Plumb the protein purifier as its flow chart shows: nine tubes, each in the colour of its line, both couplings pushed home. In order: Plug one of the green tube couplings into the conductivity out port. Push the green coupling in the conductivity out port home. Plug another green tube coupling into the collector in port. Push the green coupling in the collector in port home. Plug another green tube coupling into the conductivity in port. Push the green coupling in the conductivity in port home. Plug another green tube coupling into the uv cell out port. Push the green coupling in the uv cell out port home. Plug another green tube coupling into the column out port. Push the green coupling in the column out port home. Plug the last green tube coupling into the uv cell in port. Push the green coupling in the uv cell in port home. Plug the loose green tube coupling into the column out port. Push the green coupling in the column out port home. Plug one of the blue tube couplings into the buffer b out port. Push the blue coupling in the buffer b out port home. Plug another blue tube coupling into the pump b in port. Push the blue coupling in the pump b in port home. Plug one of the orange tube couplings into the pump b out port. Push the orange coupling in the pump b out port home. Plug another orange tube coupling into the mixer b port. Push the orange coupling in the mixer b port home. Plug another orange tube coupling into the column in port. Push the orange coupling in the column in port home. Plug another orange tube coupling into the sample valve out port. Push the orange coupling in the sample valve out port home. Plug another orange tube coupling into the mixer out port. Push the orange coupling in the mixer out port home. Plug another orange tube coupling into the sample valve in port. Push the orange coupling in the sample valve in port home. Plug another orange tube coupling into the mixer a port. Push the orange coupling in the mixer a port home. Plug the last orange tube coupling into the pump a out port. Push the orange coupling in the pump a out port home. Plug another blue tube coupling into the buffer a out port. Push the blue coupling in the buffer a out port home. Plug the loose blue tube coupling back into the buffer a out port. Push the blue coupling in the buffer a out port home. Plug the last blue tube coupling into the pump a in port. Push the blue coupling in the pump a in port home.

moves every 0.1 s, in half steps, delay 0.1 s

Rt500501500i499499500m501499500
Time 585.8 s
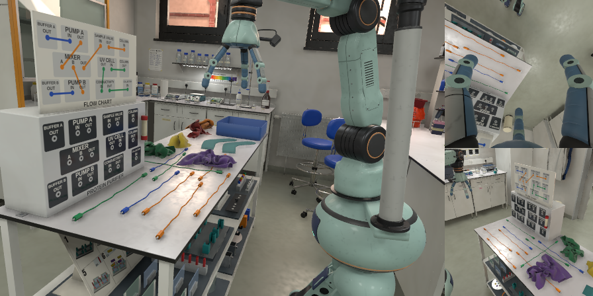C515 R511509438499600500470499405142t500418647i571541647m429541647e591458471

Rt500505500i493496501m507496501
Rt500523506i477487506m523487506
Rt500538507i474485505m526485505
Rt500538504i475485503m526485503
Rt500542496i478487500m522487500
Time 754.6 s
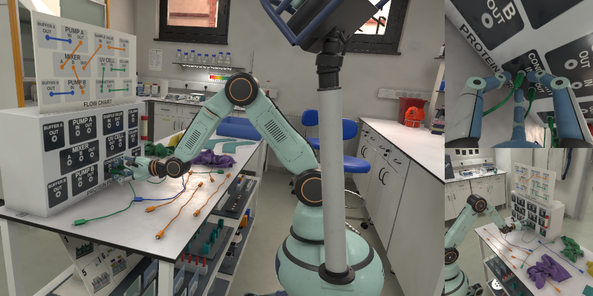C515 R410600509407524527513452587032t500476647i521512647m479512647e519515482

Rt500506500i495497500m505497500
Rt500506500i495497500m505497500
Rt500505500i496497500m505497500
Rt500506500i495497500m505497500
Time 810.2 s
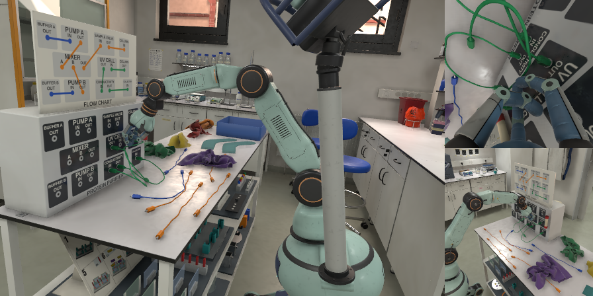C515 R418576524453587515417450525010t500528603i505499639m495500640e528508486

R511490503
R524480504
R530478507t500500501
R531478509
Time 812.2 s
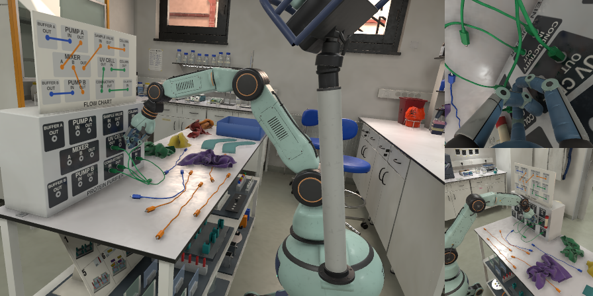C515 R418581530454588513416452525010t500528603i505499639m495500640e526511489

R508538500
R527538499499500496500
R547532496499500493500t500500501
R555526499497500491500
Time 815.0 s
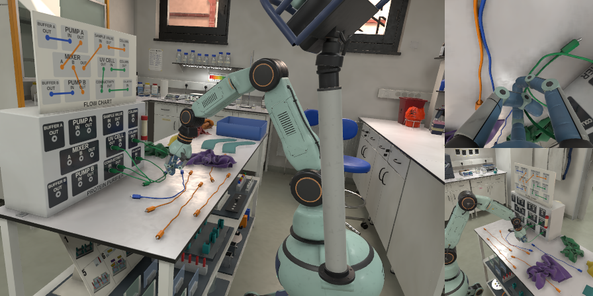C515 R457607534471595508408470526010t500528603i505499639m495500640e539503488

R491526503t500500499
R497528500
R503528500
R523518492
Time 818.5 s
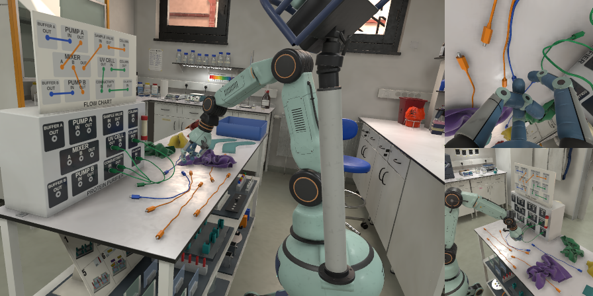C515 R475593537465593510411464526031t500529599i523513646m513493619e555495480

Rm506496485
Rm506496485
Rt500499504m504497490
Rm506497485
hold
Rt500498505
Rt500498505m506495484
hold
Rt500498506
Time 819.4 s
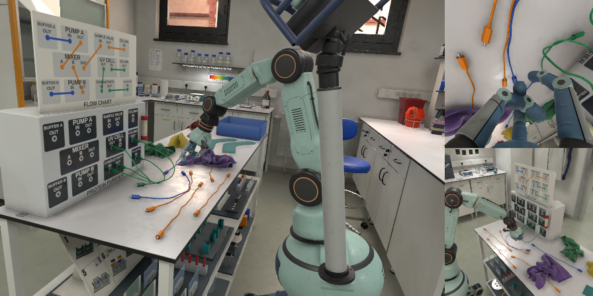C515 R475593537465593510411464526031t500530596i523513646m513494613e555495480

hold
hold
Rm505496484
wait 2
R493496482500512503500
R486492460501522504500
R483490452503526503500t500498507
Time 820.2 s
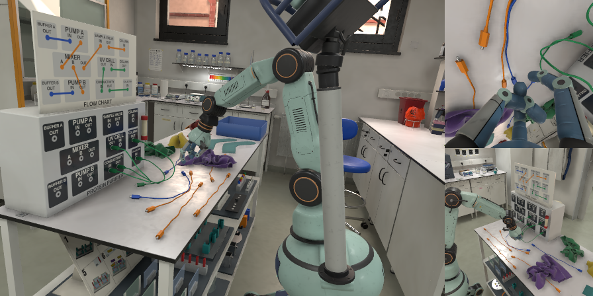C515 R474593535465593512413462531031t500530595i523513646m513494613e555494479

R485488453503528503500
R485490453501528504500t500498507m505495484
R483492455501528504500
R472502463503530503500t500498507
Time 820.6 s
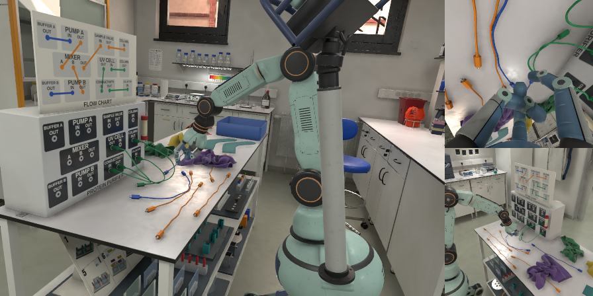C515 R471590524466591522423459550031t500531595i523513646m513494613e560493475

R461510471503532503500
R455514477501532504500
R456516481501532504500m505495484
R468520493503522503500
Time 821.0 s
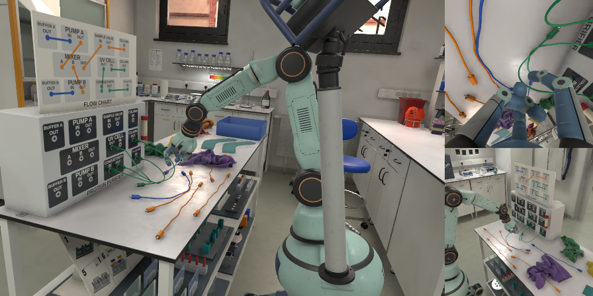C515 R462593519470590531438457565031t500531595i523513646m513494613e553495476

R477528506503512503500m505495484
R482530515503508503500
R486530517501506501500
R493528518501506501500
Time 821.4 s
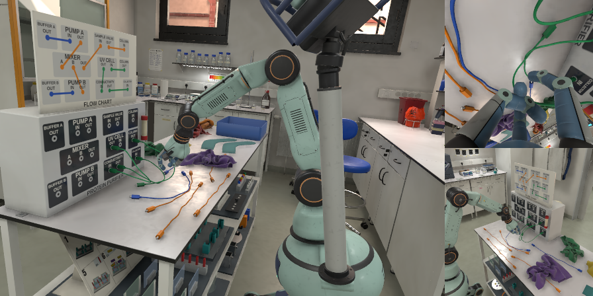C515 R458598521472589535443455569031t500531595i523513646m513495613e547497478

R503524523503508503500
R510522524503508503500
R511522526501506501500
R514526526501506501500
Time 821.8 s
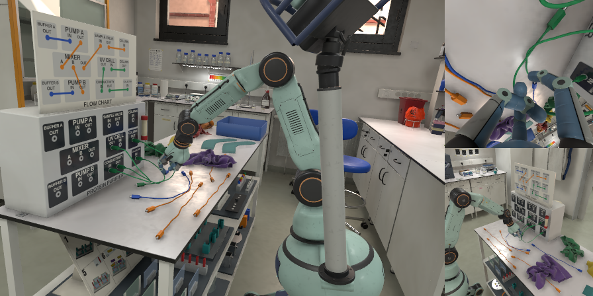C515 R459604526473588538448453571032t500531596i523513646m513494612e543499480

R517526528
R518524527500504500500
R520524526500504500500
R521526519
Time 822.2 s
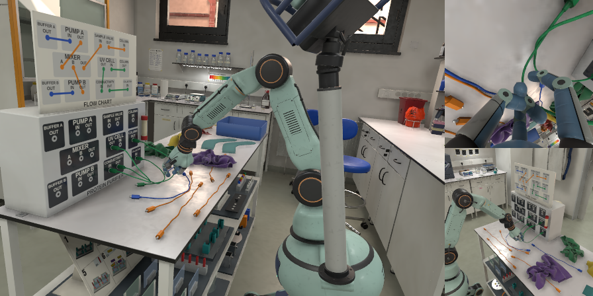C515 R462609531473588539450453573031t500531594i523513646m513495612e541500481

R527526513500502500500
R538516504
R547506496
R551500495
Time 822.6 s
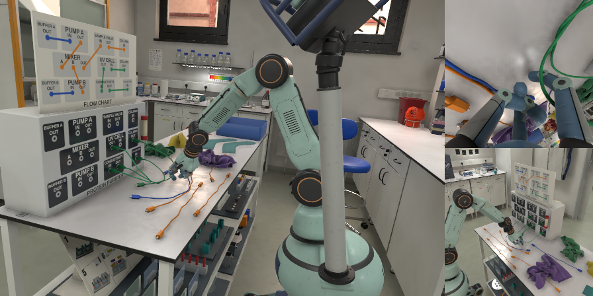C515 R470613533473588539451453573032t500531595i523514646m513494612e544499482

R552500496i500498501
R551500495i500497501
R547500493i500499500
R530502496i499498499
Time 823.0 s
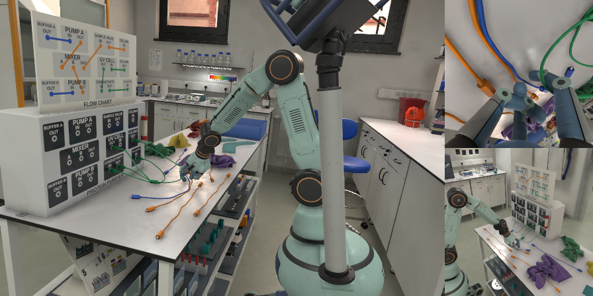C515 R481613532473588539451452573033t500531594i524514647m513495612e551496479

R513502499i498497498
Ri498498499
hold
R501500499
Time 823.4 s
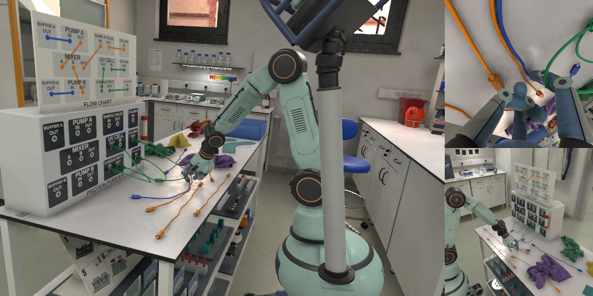C515 R482613532474588539451453573033t500531595i524515646m513495612e551496479

R506494497
R511488494i499498500
R516484493
R516484493500498500500i498498500
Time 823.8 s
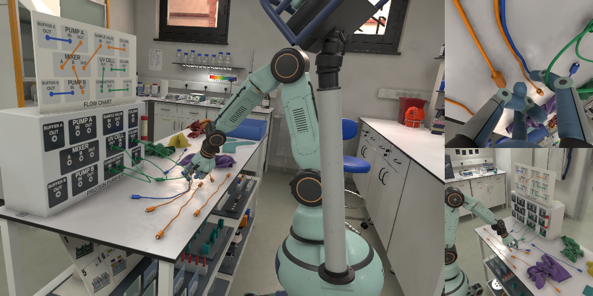C515 R483612532474588539451453573034t500531595i525516647m513494612e553495478

R520488492
R523492489
R526494486
R526494486
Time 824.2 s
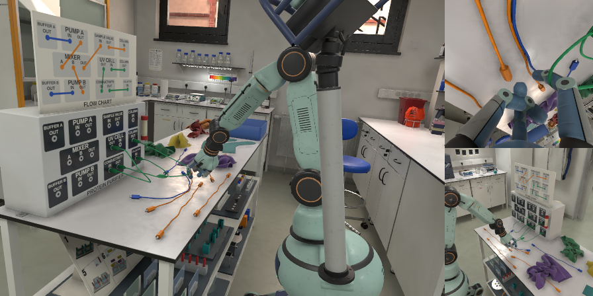C515 R487609530474588539451453573037t500531594i528520647m513495612e557493476

hold
R513500496
hold
hold
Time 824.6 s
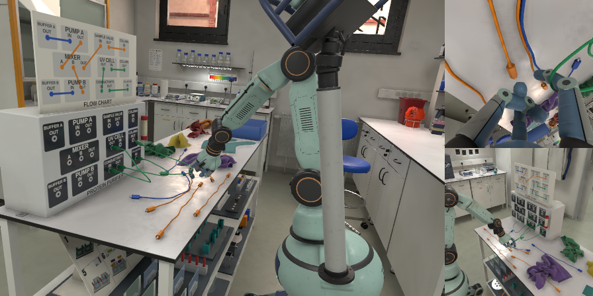C515 R490609528474589539451454574034t500531595i525516647m513494612e560493474

hold
hold
R497500500500500500500
R497498500
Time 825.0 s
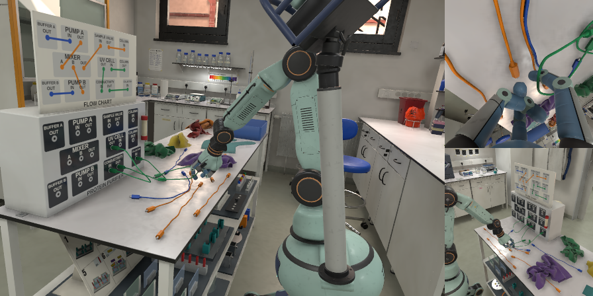C515 R490609528474588539451453573032t500531595i523514647m513494612e560492474

hold
hold
hold
Ri489493501
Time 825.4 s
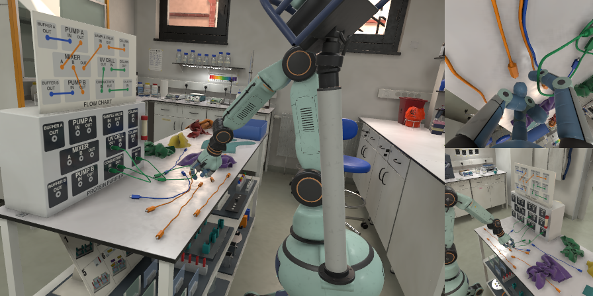C515 R489608528474588539451453573032t500531594i523514647m513494612e560493474

Rt500497508i480488491
Ri479488489
Ri479488486
Ri486492491
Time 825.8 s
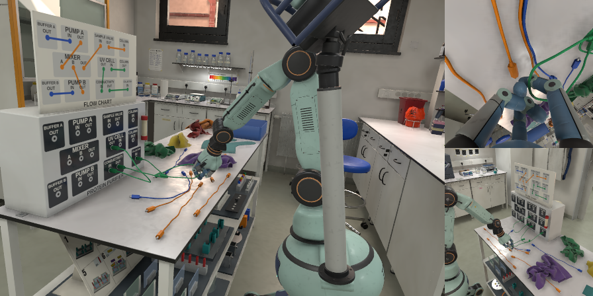C515 R489608528474588539451453573018t500531595i504503639m513494612e560493474

hold
R500500500
hold
Rt500497507
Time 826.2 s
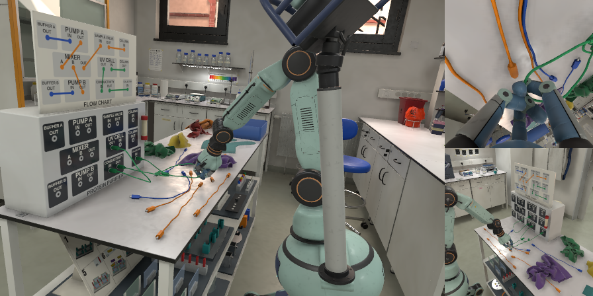C515 R489608528474588539451453573017t500531594i497498635m513494612e560493474

hold
Rt500497508
hold
Rt500498508
hold
R503500500
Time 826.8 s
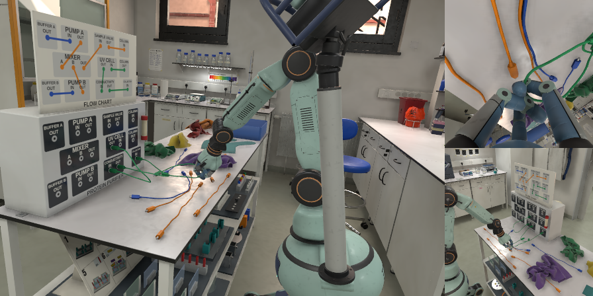C515 R489608528474588539451453573017t500531595i497498634m513494612e560493474

hold
hold
hold
R494486500t500497507
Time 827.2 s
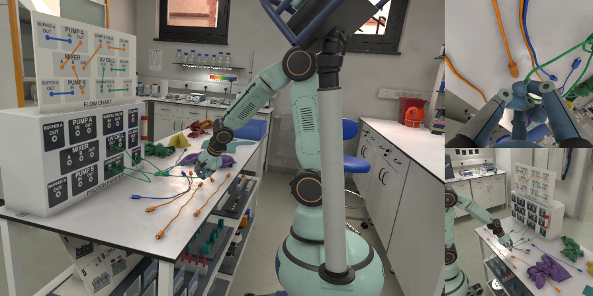C515 R490608528474588539451453573017t500531594i496498634m513494612e560493474

R487468501
R479450504t500497508
R470442507499502499500
R463438508t500498508
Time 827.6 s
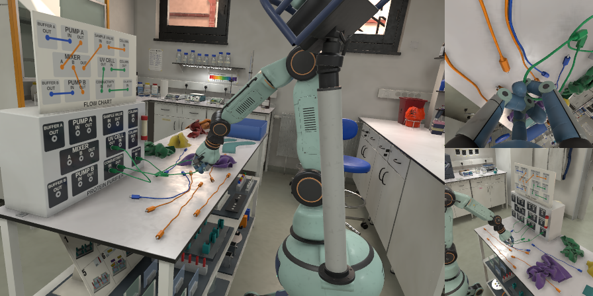C515 R485599529474589539451454574017t500531595i496498634m513494612e563492473

R459442510497502497500
R456442510497502497500
R453444510497504500500
R450446510497504500500
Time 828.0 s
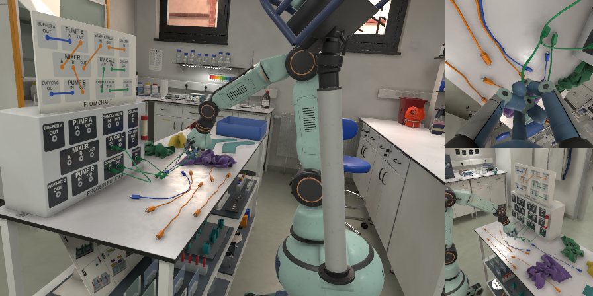C515 R478588531476590537451456575017t500531595i496498634m513494612e562492473

R449446511497502497500
R452446511497502497500t500497507
R456444510497504500500
R462438510497504500500t500497508
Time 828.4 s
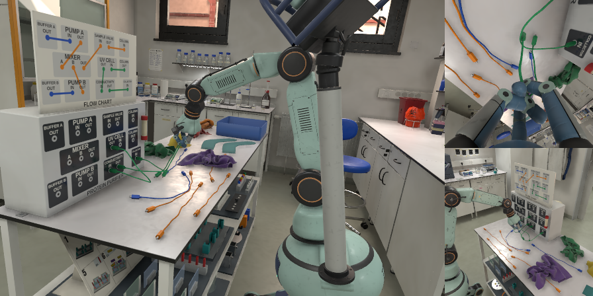C515 R467576533478591536452458577017t500531594i496498634m513494612e557493476

R470434510497504497500
R477430508
R483432506497502500500
R489430506497502500500
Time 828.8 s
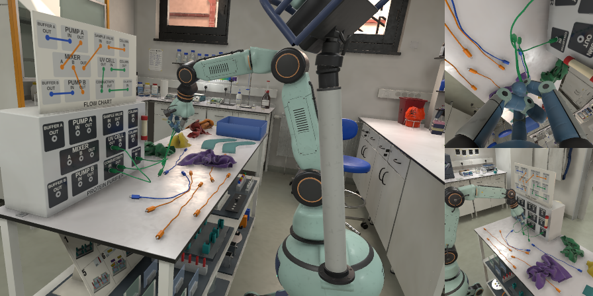C515 R461561534480592534454460579017t500531595i496497634m513493612e553495478

R491428506499502499500
R494432506499502499500
R496440504499502499500
R497454503t500498508
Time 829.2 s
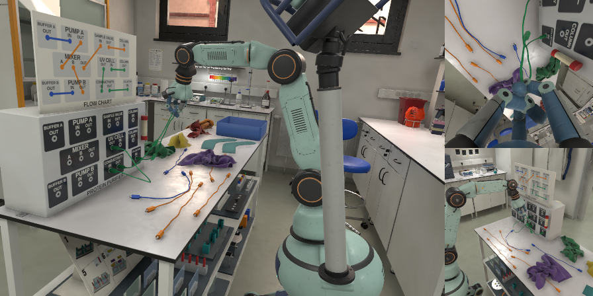C515 R460546535481593533455462581017t500531594i496497634m513494612e550496479

R499468501
R501484501
Rt500497508
R500500500
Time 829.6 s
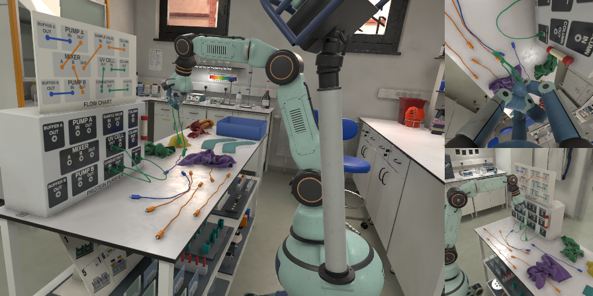C515 R460540535482593533455462581017t500531595i496497634m513494612e549496480

hold
hold
hold
hold
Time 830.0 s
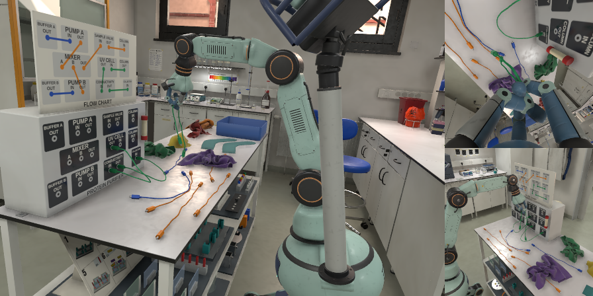C515 R460540535482593533455462581017t500531595i496497634m513493612e549496480

hold
Rt500497508
hold
Rt500497508
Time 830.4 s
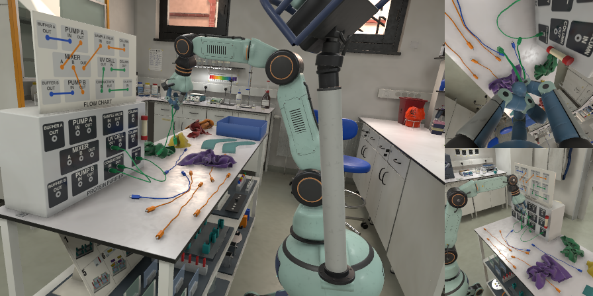C515 R460540535482593533455462581017t500531594i496497634m513494612e549496480

hold
hold
hold
hold
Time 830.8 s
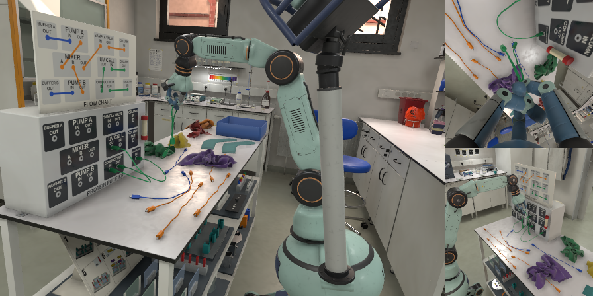C515 R460540535482593533455462581017t500531595i496497634m513493612e549496480

hold
hold
hold
Rt500498508
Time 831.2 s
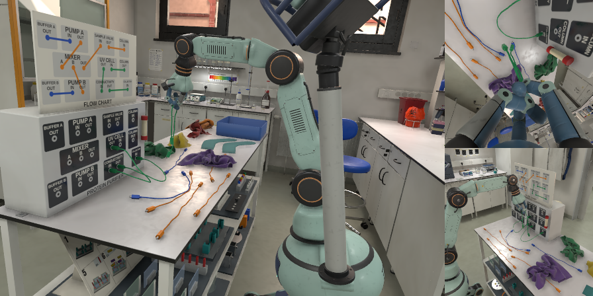C515 R460540535482593533455462581017t500531594i496497634m513494612e549496480

hold
hold
Rt500497508
hold
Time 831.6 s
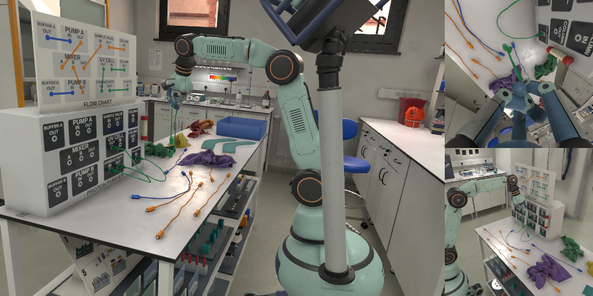C515 R460540535482593533455462581018t500531595i496497634m513493612e549496480

hold
hold
hold
hold
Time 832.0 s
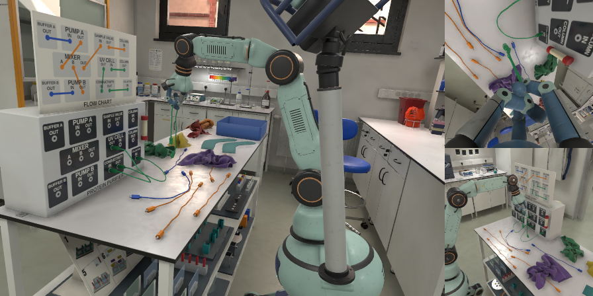C515 R460540535482593533455462581017t500531595i496497634m513493612e549496480

hold
Rt500497508
hold
Rt500497508
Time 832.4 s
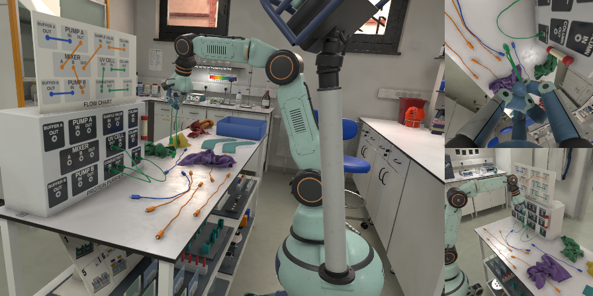C515 R460540535482593533455462581017t500531594i496497634m513493612e549496480

hold
hold
hold
hold
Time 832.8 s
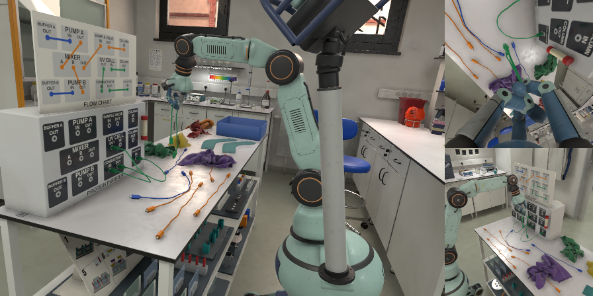C515 R460540535482593533455462581018t500531595i496497634m513493612e549496480

hold
hold
hold
R510500507t500497508
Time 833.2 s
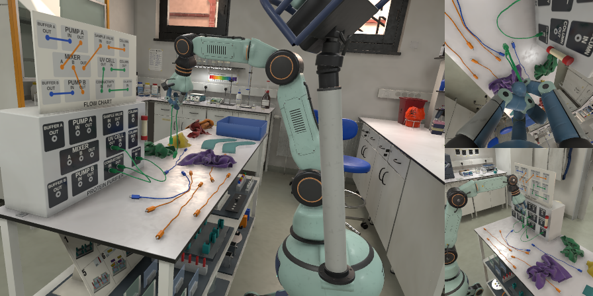C515 R460540535482593533455462581017t500531594i496497634m513493612e549496480

R521500516
R531502526500502500500t500497508
R539502531
R544506533500502500500
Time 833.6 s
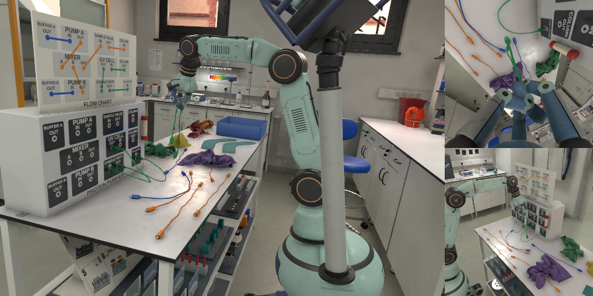C515 R465541539482593533455462581017t500531594i496497634m513493612e551496479

R544506533500502500500t500498508
R542506531500504500500
R542508531
R542510531500504500500
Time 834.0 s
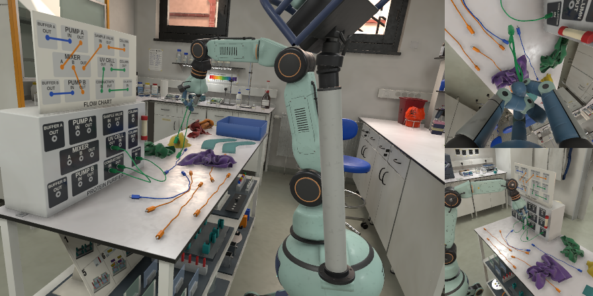C515 R474542547482593533457462582018t500531595i496497634m513493612e556494478

R544510533t500497508
R544512533501504499500t500497508
R542514529
R538514527500502500500
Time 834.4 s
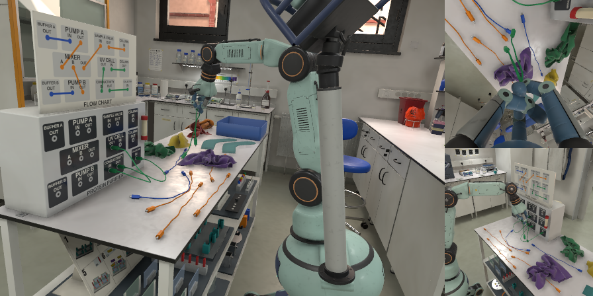C515 R484545553483593534459462583018t500531594i496497634m513493612e559493476

R532514524
R527512519
R518510513
hold
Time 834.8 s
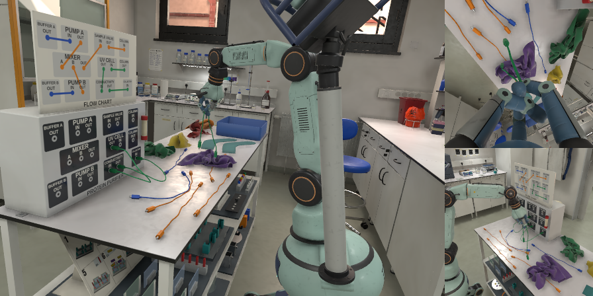C515 R490548558483593534459462583018t500531595i496497634m513493612e561492475

hold
R500500500
hold
Rt500497508
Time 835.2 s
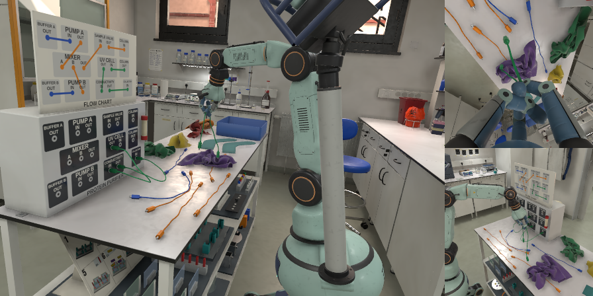C515 R491548559483593534459462583018t500531594i496497634m513493612e561492475

hold
Rt500497508
hold
hold
